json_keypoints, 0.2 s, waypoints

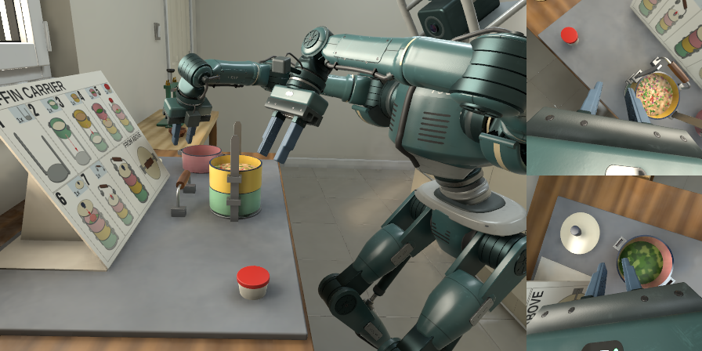R 614 -307 102, 11 -45 -88, -98 -21 -1, 28. L 506 64 163, 48 12 -87, 25 -97 0, 41. Base. Camera 754 648 349, -35 -87 -34, -93 36 4
{"right": {"points": [600.8, -252.4, 208.3, 637.2, -301.8, 102.4, 590.1, -312.1, 102.0]}, "left": {"points": [448.0, 48.8, 267.6, 513.2, 34.0, 163.4, 497.8, 93.3, 163.3]}, "base": [0.0, 0.0, 0.000]}

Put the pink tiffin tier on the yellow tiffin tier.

{"right": {"points": [600.6, -251.9, 205.0, 637.1, -301.1, 99.0, 589.9, -311.5, 98.6]}, "left": {"points": [438.7, 101.2, 265.6, 504.9, 77.3, 161.4, 488.6, 150.8, 161.3]}, "base": [-0.1, 0.1, 0.000]}
